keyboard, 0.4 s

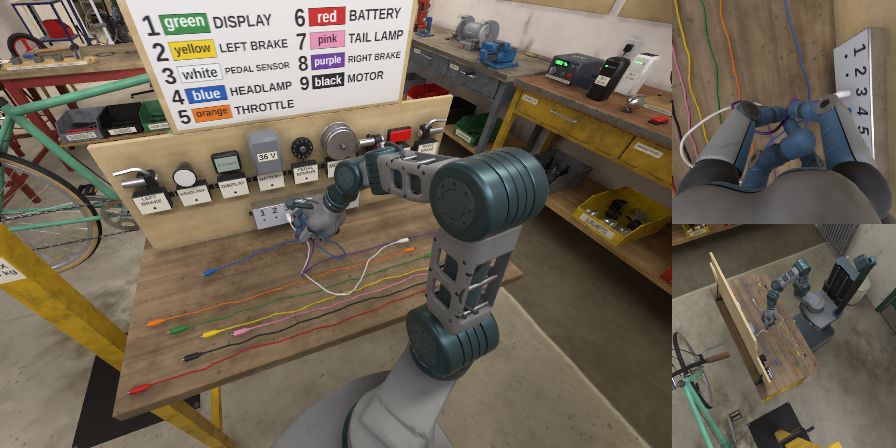R -80 550 533, -47 87 17, 47 8 88, 3, tips 0 -10 157, 20 0 157, 0 12 157, 23 0 98. Base. Head -27 43. Camera 670, 0 69 73, 100 0 0

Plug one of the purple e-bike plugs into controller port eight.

> d54 w22 i4 e15 j3 x3
